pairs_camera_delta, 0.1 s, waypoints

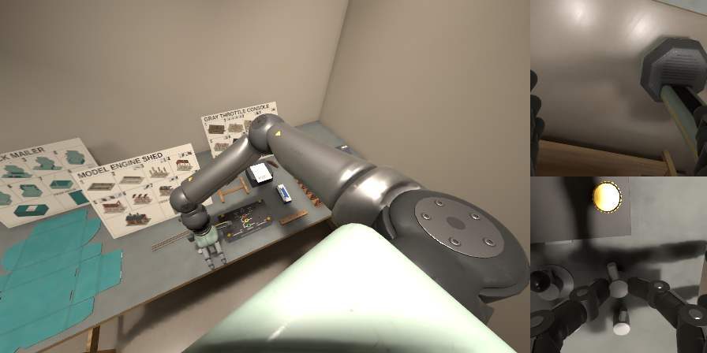R -209 273 707, 2 67 75, 42 67 -61, 11, tips 0 -15 144, 23 78 145, 0 13 145, -23 78 145. L -547 334 179, 0 66 75, 82 -43 37, 126, tips 0 76 145, 23 -74 147, 0 -74 147, -23 -74 147. Base. Head -34 49. Camera 740, 0 -66 -75

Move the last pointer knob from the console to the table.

R: position x=-1 y=+4 z=+4 rotation rx=+0.1 ry=-0.3 rz=+0.2 grip=-11 thumb thumb_x=+0 thumb_y=+2 thumb_z=-1 index index_x=+0 index_y=+0 index_z=+0 middle middle_x=+0 middle_y=-4 middle_z=-1 ring ring_x=+0 ring_y=+1 ring_z=-1 | L: position x=+0 y=+0 z=+0 rotation rx=+0.0 ry=-0.1 rz=+0.1 | base forward=+0 left=+0 turn_left=+0.0 | head pan=+0.2 tilt=+0.0
